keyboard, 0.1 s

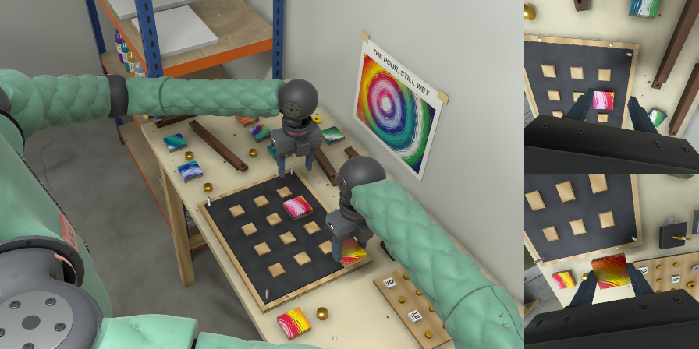R 178 916 711, 0 100 0, 88 0 47, 53. L 74 919 964, 0 100 0, 95 0 32, 60. Base. Camera 1029, -1 70 72, 100 1 0

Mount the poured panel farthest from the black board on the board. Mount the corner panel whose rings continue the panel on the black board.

R> a13 r1 w25 x10 L> a4 w28 e5 z8
